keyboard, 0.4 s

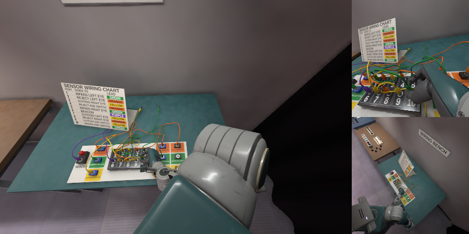R -189 670 195, -75 65 9, 12 0 99, 3, tips 14 33 124, 16 57 126, 7 45 63, -10 44 55, -22 42 51. Base. Head -53 55. Camera 751, 0 82 57, 100 0 0

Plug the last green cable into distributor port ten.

> f8 s1 x3
